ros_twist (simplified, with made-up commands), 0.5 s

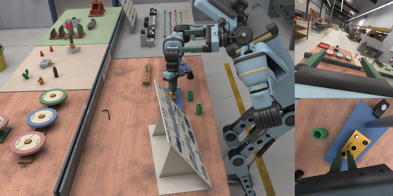R 466 45 73, -1 1 -100, 68 73 0, 18. L 412 410 512, 99 -11 -7, -10 -98 16, 110. Base. Camera 477 1587 1013, 7 -84 -54, -100 -5 -7

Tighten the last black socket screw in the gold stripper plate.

right_twist: {linear: {x: -0.001, y: 0.000, z: 0.000}, angular: {x: 0.00, y: -0.01, z: 0.83}}
right_gripper: {position: 0.000}
left_twist: {linear: {x: 0.000, y: 0.000, z: 0.000}, angular: {x: 0.00, y: 0.00, z: 0.00}}
left_gripper: {position: 0.110}
cmd_vel: {linear: {x: 0.000, y: 0.000}, angular: {z: 0.000}}
